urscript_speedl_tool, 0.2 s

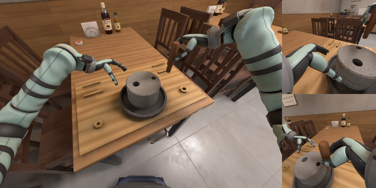R 121 197 340, -69 64 -32, -42 0 91, 22, tips 13 21 104, 17 55 106, 4 55 105. L -92 288 335, 67 72 -18, -26 0 -96, 81, tips 13 11 103, 18 -89 104, 4 -90 105. Base. Head 0 31. Camera 441, 0 78 62, 100 0 0

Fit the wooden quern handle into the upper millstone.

speedl(in_tool([0.069, 0.030, 0.096, 0.45, -0.01, -0.41]), a=5) # right
rq_move(232) # right
set_thumb([0.000, 0.000, 0.000]) # right
set_index([0.000, 0.000, 0.000]) # right
set_middle([0.000, 0.000, 0.000]) # right
speedl(in_tool([0.000, 0.000, 0.000, 0.00, 0.00, 0.00]), a=5) # left
rq_move(0) # left
set_thumb([0.000, 0.000, 0.000]) # left
set_index([0.000, 0.000, 0.000]) # left
set_middle([0.000, 0.000, 0.000]) # left
set_base([0.000, 0.000, 0.00])
set_head([0.00, 0.00])
